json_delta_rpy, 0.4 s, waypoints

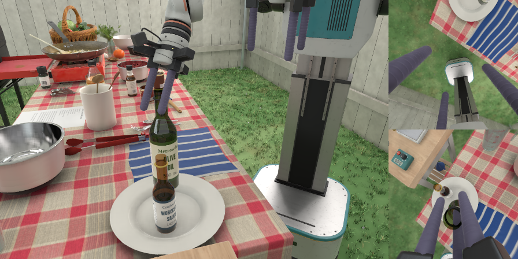R 836 -218 259, 58 4 -82, 45 -85 28, 35. L 629 -23 365, 0 0 -100, 0 -100 0, 116. Camera 1279 137 499, -77 -45 -46, -50 87 -1

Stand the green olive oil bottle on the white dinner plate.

{"right": {"position": {"x": 11.9, "y": 11.8, "z": -14.4}, "rotation": {"roll": 0.0, "pitch": 0.1, "yaw": -0.1}, "grip": 0.00}, "left": {"position": {"x": -0.4, "y": 0.2, "z": 0.3}, "rotation": {"roll": -0.1, "pitch": -0.1, "yaw": 0.0}}}
